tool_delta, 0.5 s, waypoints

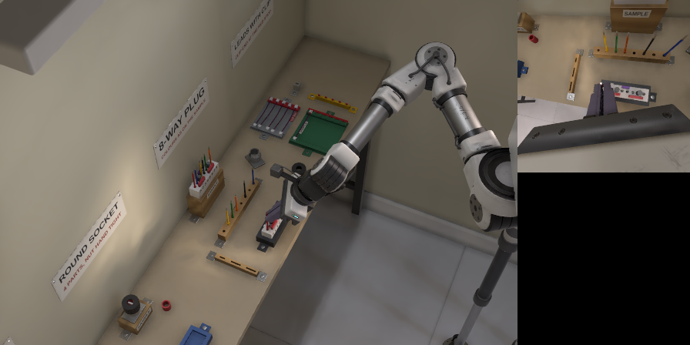R -16 1430 990, -59 80 6, 11 0 99, 3. Camera 1534, -3 79 62, 100 3 0

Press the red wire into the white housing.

R492500511499499500497
